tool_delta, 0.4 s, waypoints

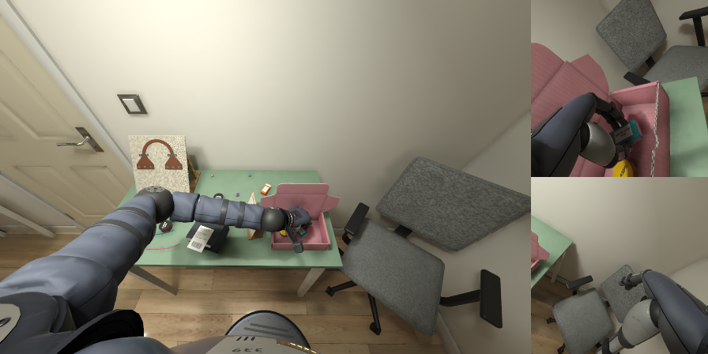R 526 188 130, 0 100 0, 14 0 99, 96, tips 15 -12 123, 23 106 124, 6 106 125, -10 40 67, -22 39 60. L 135 641 322, 12 99 8, -83 14 -54, 25, tips 15 -25 124, 24 -64 125, 6 -66 125, -10 -42 56, -22 -41 51. Base. Head 8 47. Camera 714, 0 73 68, 100 0 0

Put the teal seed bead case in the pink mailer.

R500500500t500500500i500500500m500500500r500500500l500500500 L500506542500500500485t501484496i499508497m500506498r500500500l501501501 E499500
